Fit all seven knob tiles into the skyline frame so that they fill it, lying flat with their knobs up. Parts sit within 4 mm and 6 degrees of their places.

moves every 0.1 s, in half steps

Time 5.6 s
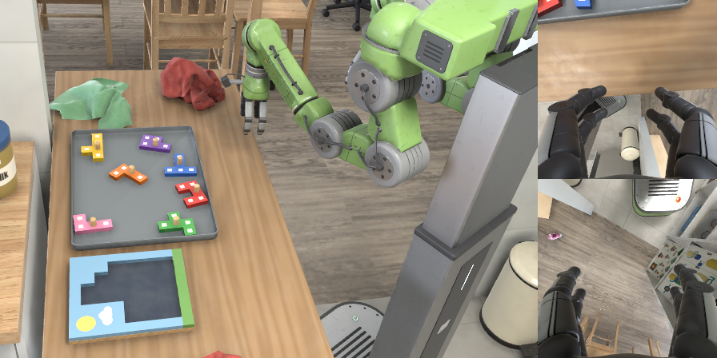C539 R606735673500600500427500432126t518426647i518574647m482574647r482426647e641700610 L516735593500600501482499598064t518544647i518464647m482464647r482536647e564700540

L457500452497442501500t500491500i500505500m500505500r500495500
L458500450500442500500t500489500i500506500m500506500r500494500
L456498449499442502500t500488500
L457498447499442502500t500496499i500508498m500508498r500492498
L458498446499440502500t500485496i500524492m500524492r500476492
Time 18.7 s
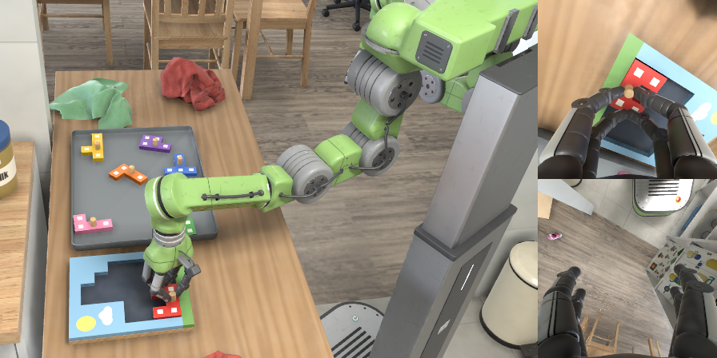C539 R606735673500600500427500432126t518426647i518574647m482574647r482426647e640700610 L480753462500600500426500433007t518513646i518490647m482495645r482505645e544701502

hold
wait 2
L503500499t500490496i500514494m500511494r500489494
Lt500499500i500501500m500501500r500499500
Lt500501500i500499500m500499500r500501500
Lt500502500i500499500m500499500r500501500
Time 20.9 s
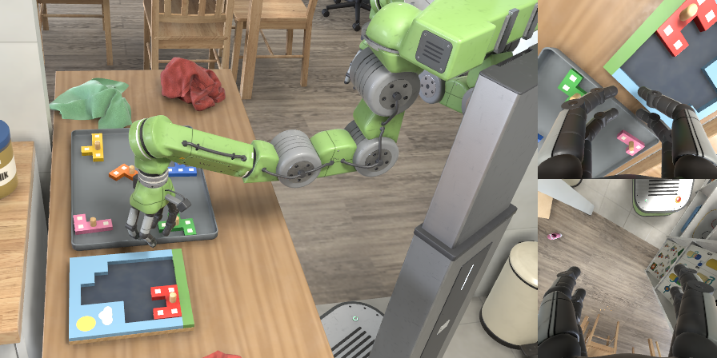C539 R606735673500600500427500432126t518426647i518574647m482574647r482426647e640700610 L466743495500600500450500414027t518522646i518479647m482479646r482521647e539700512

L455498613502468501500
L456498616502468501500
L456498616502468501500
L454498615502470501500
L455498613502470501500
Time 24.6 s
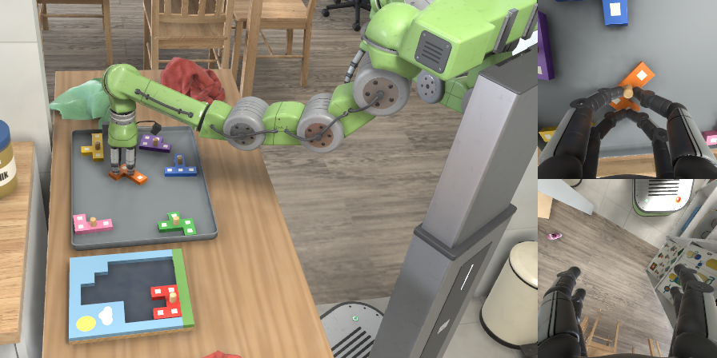C539 R606735673500600500427500432126t518426647i518574647m482574647r482426647e641700610 L440756560500600500510500400008t518512646i518489646m482494645r482504645e514700540

L503484499
L504478500
L504474500
L503476499
L503482499
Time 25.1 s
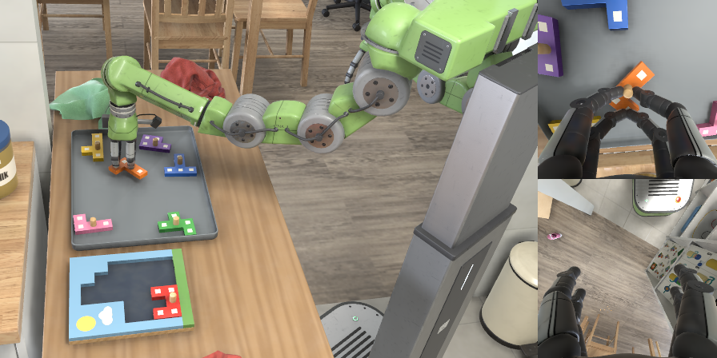C539 R606735673500600500427500432126t518426647i518574647m482574647r482426647e641700610 L440750560500600500510500400008t518512646i518489646m482494645r482504645e514698540

L503490499
hold
hold
L504488498
L504476493500498500500
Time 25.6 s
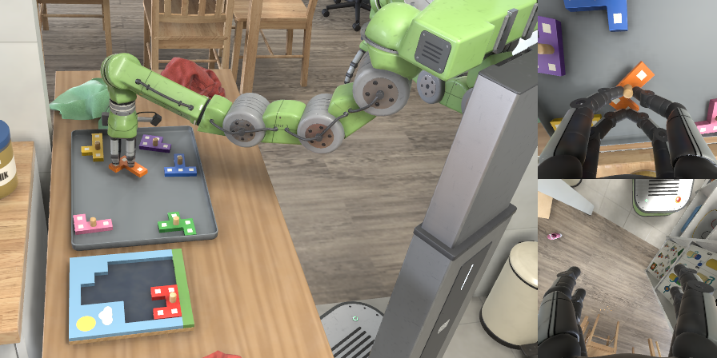C539 R606735673500600500427500432126t518426647i518574647m482574647r482426647e641700610 L440748560500600500510500400008t518512646i518489646m482494645r482504645e514697540

L506468475500492500500
L506464452500488500500
L507468424500480500500
L510476400500474500500
L513484385500468500500
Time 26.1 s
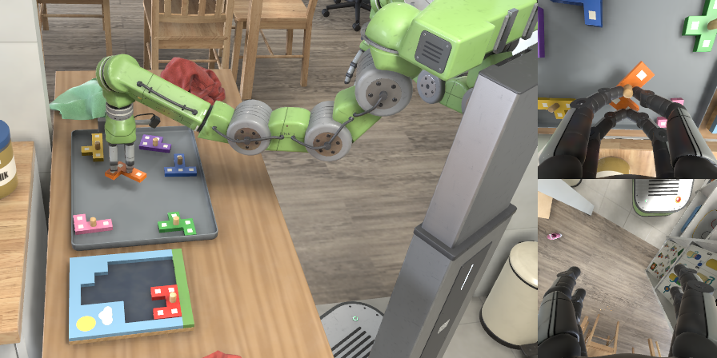C539 R606735673500600500427500432126t518426647i518574647m482574647r482426647e641700610 L441741541499600500527501404008t518512646i518489646m482494645r482504645e516697533

L513490381498466499500
L514496379498466499500
L514496379498468499500
L514498379498468499500
L514498379500466500500
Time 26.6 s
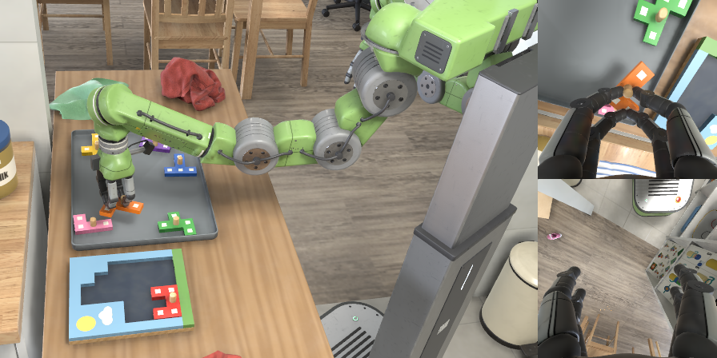C539 R606735673500600500427500432126t518426647i518574647m482574647r482426647e641700610 L444740508499600500555500417008t518512646i518489646m482494645r482504645e518699518

L514498379500466500500
L514498379497466501500
L515500385497468501500
L516502392499470502500
L514504410499474502500
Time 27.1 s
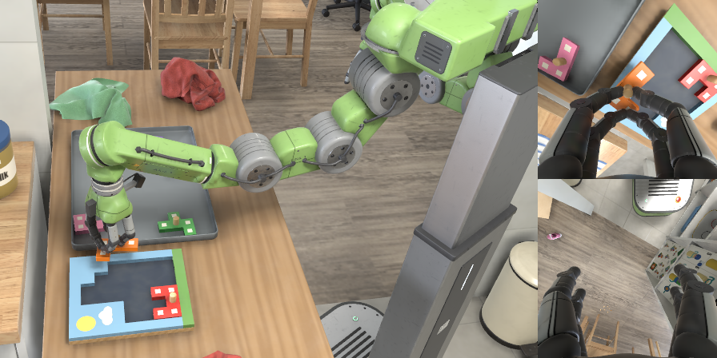C539 R606735673500600500427500432126t518426647i518574647m482574647r482426647e641700610 L448741477499600500578500437008t518512646i518489646m482494645r482504645e519698504

L511506426497480501500
L508508453497486501500
L506510475
L504508490500498500500
L502504497
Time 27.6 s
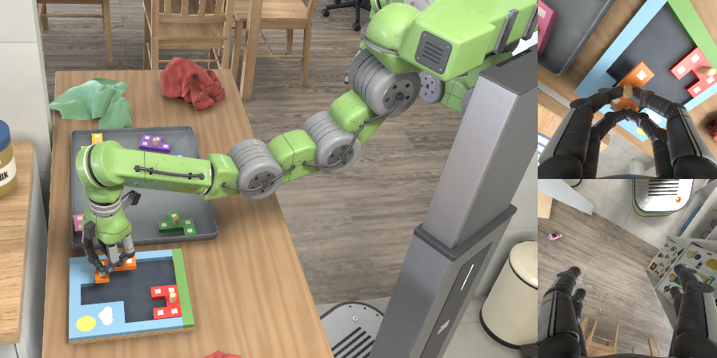C539 R606735673500600500427500432126t518426647i518574647m482574647r482426647e641700610 L448744468500600499583500444008t518512646i518489646m482494645r482504645e518698498

hold
L504498500499500502500
hold
hold
hold
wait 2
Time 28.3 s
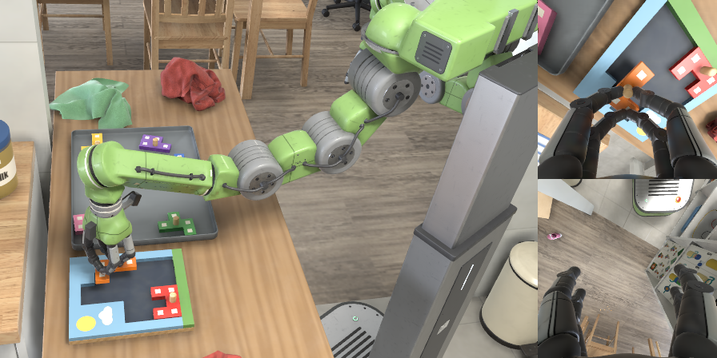C539 R606735673500600500427500432126t518426647i518574647m482574647r482426647e641700610 L449744468499600499583500444008t518512646i518489646m482494645r482504645e519699498

L501504498
L501510498500498500500
L502516497
L503520499
L503518499
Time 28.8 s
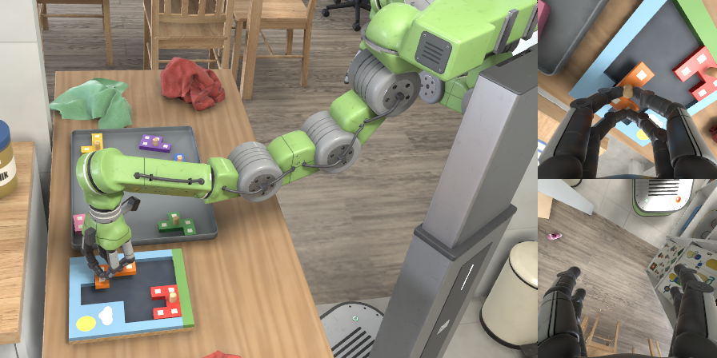C539 R606735673500600500427500432126t518426647i518574647m482574647r482426647e641700610 L448748468499600499583500445008t518512646i518489646m482494645r482504645e519700498

L503514499
L503510499
L503510499
L502508501
L502508501
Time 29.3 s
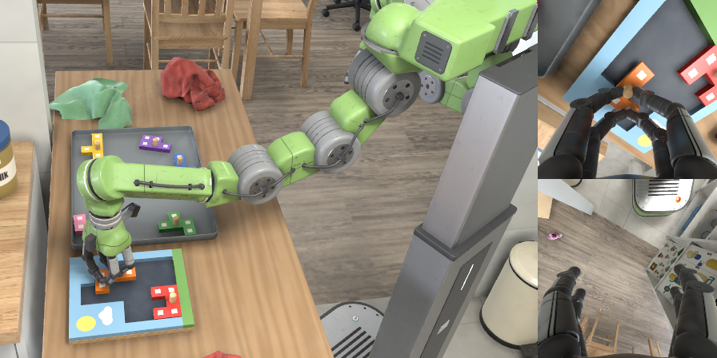C539 R606735673500600500427500432126t518426647i518574647m482574647r482426647e641700610 L448752468499600499584500445008t518512646i518489646m482494645r482504645e519701498

L502506501
L502504501500502500500
L502502501
L502500501
hold
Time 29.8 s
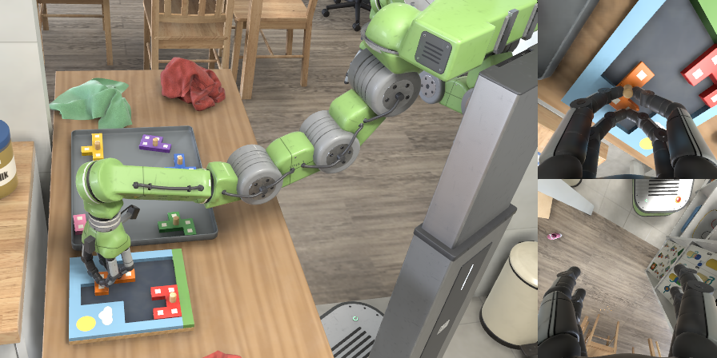C539 R606735673500600500427500432126t518426647i518574647m482574647r482426647e641700610 L448753468499600499583500444008t518512646i518489646m482494645r482504645e519702498

hold
Lt500491496i500513494m500512494r500488494
L503500499t500501500i500501500m500501500r500499500
Li500499500m500499500r500501500
L503498499t500501500i500498500m500499500r500501500
Lt500502500i500498500m500498500r500502500
Lt500502500i500498500m500498500
Lt500506500i500495500m500492500r500510500
Lt500504500i500496500m500492500r500510500
Lt500501500m500492500
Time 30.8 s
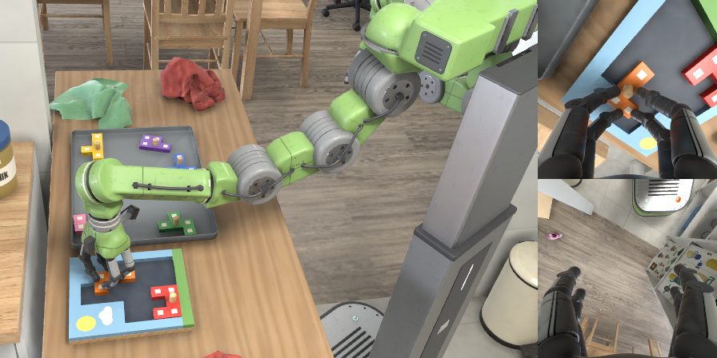C539 R606735673500600500427500432126t518426647i518574647m482574647r482426647e641700610 L448753468499600499583500444021t518519647i518482647m482485646r482515646e519702498

L504494500t500500499i500498500m500494501r500506501
L504486500t500502500i500497500m500494501r500506501
L503476502i500497500r500505500
L506466518m500497500r500503500
L510460537
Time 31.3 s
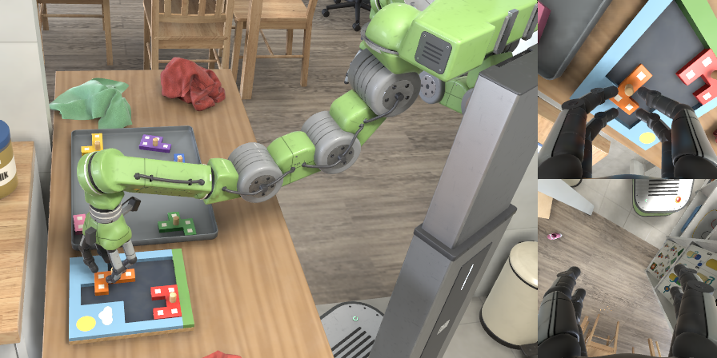C539 R606735673500600500427500432126t518426647i518574647m482574647r482426647e641700610 L448748470499600499583500444026t518521647i518479647m482479647r482521647e519701499

L517464567500498500500
L522474594
L524486609501498498500
L525492615
L525496615501498498500
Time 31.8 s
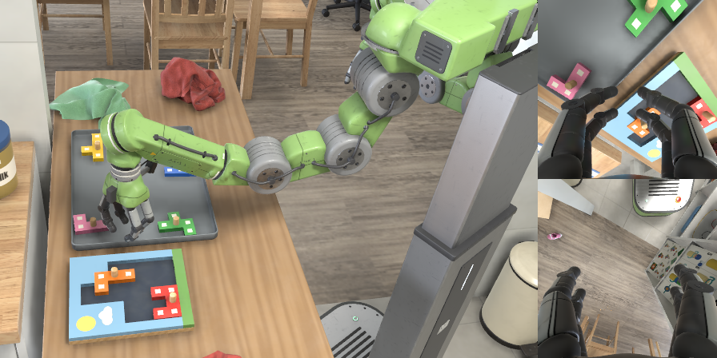C539 R606735673500600500427500432126t518426647i518574647m482574647r482426647e641700610 L454743497499600498584500446026t518521647i518479647m482478647r482521647e525705511

L525498615503498499500
L527498616503498499500
L527498616501498498500
L526500617501496498500
L525500615
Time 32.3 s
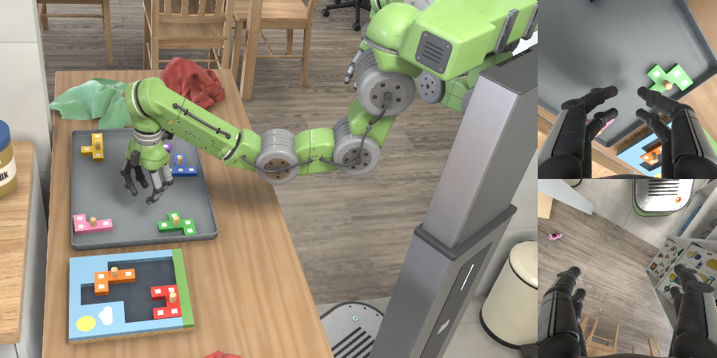C539 R606735673500600500427500432126t518426647i518574647m482574647r482426647e641700610 L460743528499600499585500448026t518521647i518479647m482478647r482521647e532709525

L525498615
L525498615503498499500
L526500613
L527502611503498499500
L526504610
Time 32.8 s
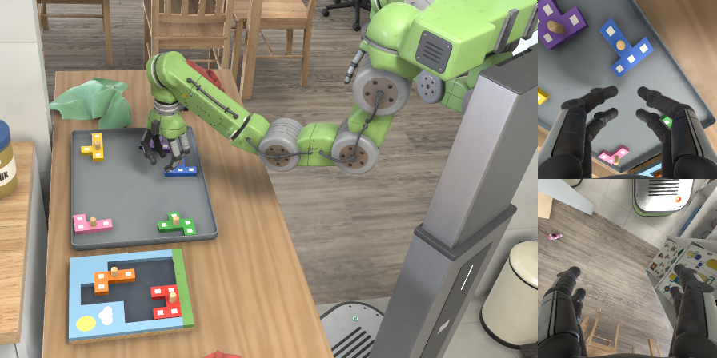C539 R606735673500600500427500432126t518426647i518574647m482574647r482426647e641700610 L466744559499600499586500449026t518521647i518479647m482478647r482521647e535709536

L521508603501498498500
L518514584
L516518562
L511520535
L507518516
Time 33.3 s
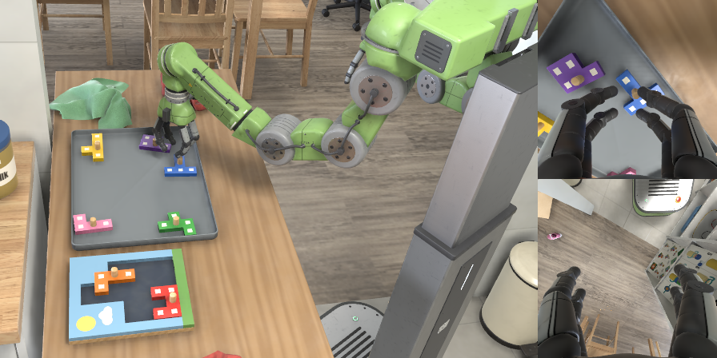C539 R606735673500600500427500432126t518426647i518574647m482574647r482426647e641700610 L470749577500600499587499450026t518521647i518479647m482478647r482521647e535712545

L504512505
L503506499502500501500
hold
hold
hold
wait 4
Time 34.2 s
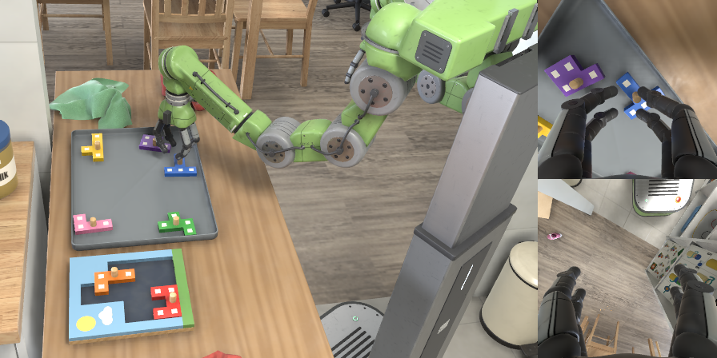C539 R606735673500600500427500432126t518426647i518574647m482574647r482426647e641700610 L470750577500600500587500450026t518521647i518479647m482478647r482521647e535714545

L501504498t500497500i500503500m500503500r500497500
L500512500t500495500i500505500m500505500r500495500
L502518501500502500500t500495500i500505500m500505500r500495500
L502518501t500495500i500505500m500505500r500495500
L500516500t500495500i500505500m500505500r500495500e502504501
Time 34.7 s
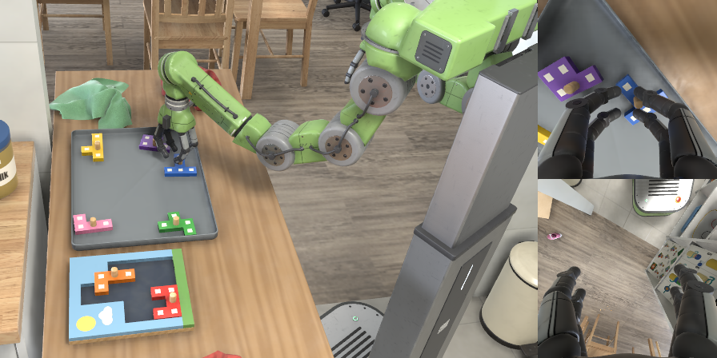C539 R606735673500600500427500432126t518426647i518574647m482574647r482426647e641700610 L470754577500600500586500449015t518515647i518484647m482484647r482516647e535716545

L501510498t500495500i500505500m500505500r500495500e502502501
Lt500495500i500505500m500505500r500495500e502502501
Lt500495500i500505500m500505500r500495500
L503498499t500495500i500505500m500505500r500495500
Lt500495500i500505500m500505500r500494500
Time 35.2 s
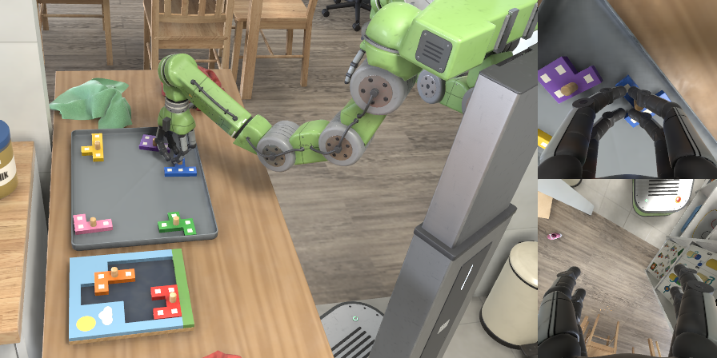C539 R606735673500600500427500432126t518426647i518574647m482574647r482426647e641700610 L470755577500600500586500449000t518507647i518491647m482491647r482509647e536716545

Lt500496500i500505500m500505500r500494500
Lt500497499i500505498m500505498r500495498
L501498498t500491496i500514494m500513494r500487494
Lt500495498i500507497m500507497r500494497
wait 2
L503492499t500496498m500505498
L503486499r500495498
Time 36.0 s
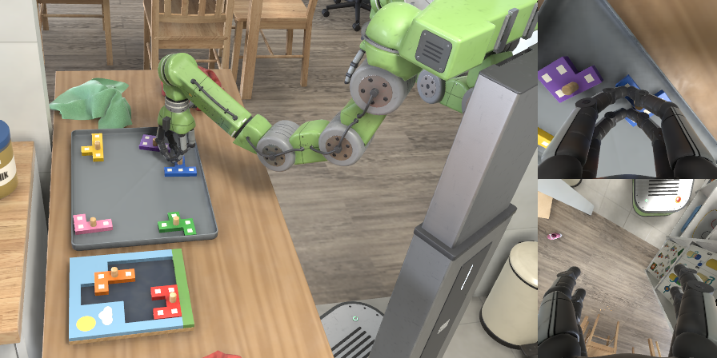C539 R606735673500600500427500432126t518426647i518574647m482574647r482426647e641700610 L470754577500600500586500449000t518505647i518493647m482493647r482506647e536716545

L503478499i500505498
L501474498
L501476498t500497498
L501482498r500496498
hold
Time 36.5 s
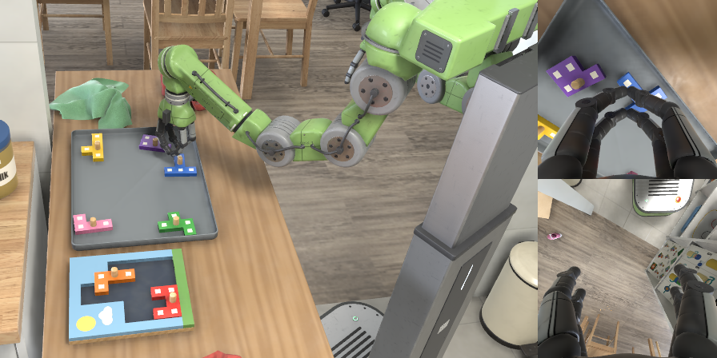C539 R606735673500600500427500432126t518426647i518574647m482574647r482426647e641700610 L470749577500600500586500449000t518506646i518493647m482493647r482506647e535713545

L503496499m500504498
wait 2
Li500504498
Lt500502499i500499499m500499499r500501499
Lt500511500i500490500m500490500r500510500
Lt500517500i500484500m500484500r500516500
Lr500515501
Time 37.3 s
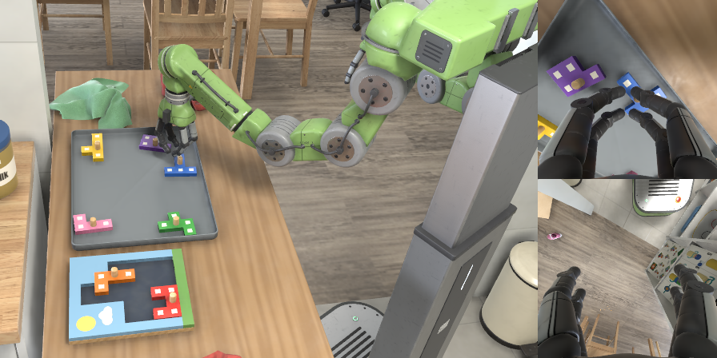C539 R606735673500600500427500432126t518426647i518574647m482574647r482426647e641700610 L470749578500600500586500449012t518515646i518486647m482486646r482513646e535713546

Lt500508500
Lt500502500r500504500
Li500499500m500499500
hold
Lt500499500
Li500501500m500501500r500499500
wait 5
L501506498t500496500i500505500m500504500r500495500
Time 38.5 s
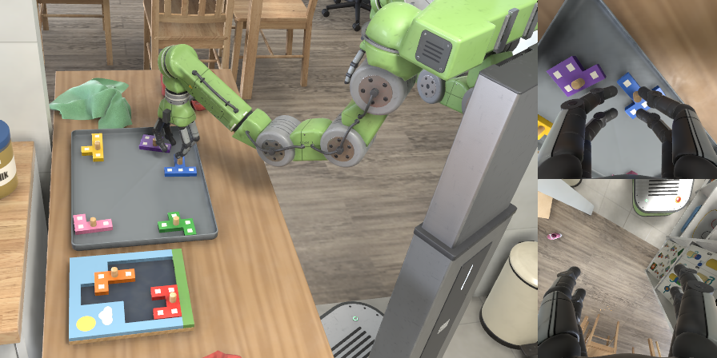C539 R606735673500600500427500432126t518426647i518574647m482574647r482426647e641700610 L470749578500600500586500449028t518522646i518478647m482478646r482521647e535713546

L501514498
L503520499t500496500i500505500m500504500r500495500
L503522499t500496500i500505500m500504500r500495500
L501518498t500496500i500505500m500504500r500495500
L501512498t500496500i500505500m500504500r500495500
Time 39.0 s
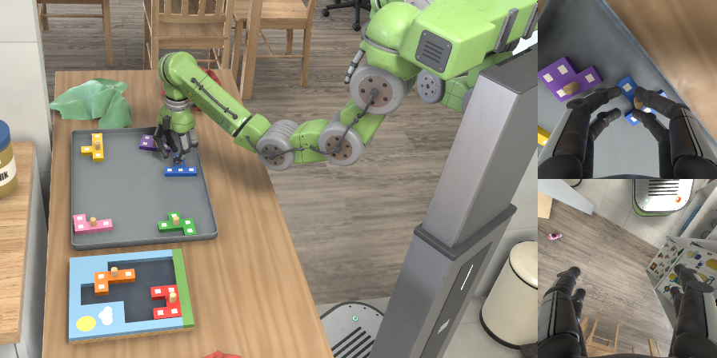C539 R606735673500600500427500432126t518426647i518574647m482574647r482426647e641700610 L470755577500600500586500449014t518516646i518485647m482484646r482515647e535716545

Lt500496500i500505500m500504500r500495500
L503500499t500496500i500505500m500504500r500495500
Lt500496500i500505500m500504500r500495500
Lt500496500i500506500m500505500r500495500
Lt500496500i500505500m500505500r500495500
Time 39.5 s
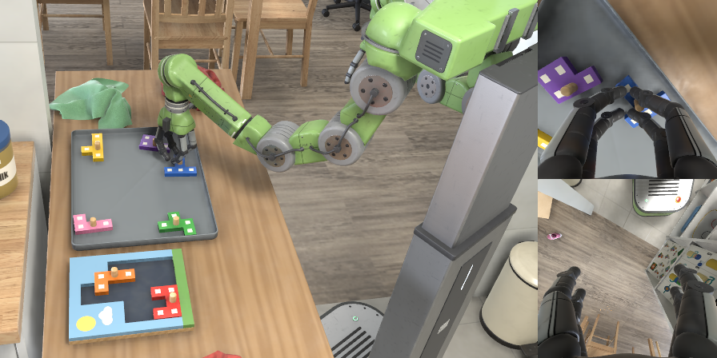C539 R606735673500600500427500432126t518426647i518574647m482574647r482426647e641700610 L470756578500600500586500449002t518510646i518492647m482489646r482508647e535717545

Lt500496500m500505500
Lt500496500m500505500
Lt500497499i500506498m500504498r500495498
Lt500496498i500508497m500506497r500493497
Lm500506497
L503492499
L503486499
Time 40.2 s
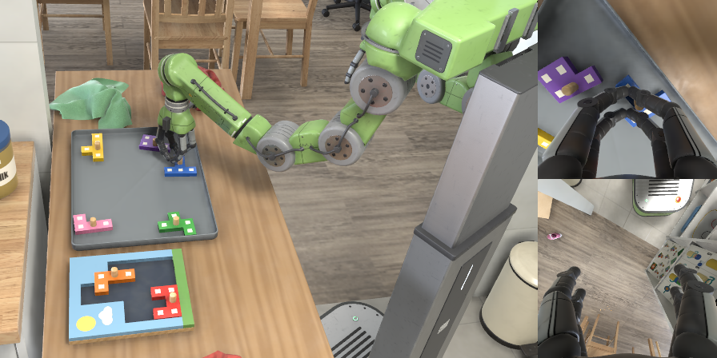C539 R606735673500600500427500432126t518426647i518574647m482574647r482426647e641700610 L470755578500600500586500449000t518507647i518495647m482493646r482505647e535717545

L503478499
L501474498
L501476498i500506497
L501482498m500505498
Lt500497498
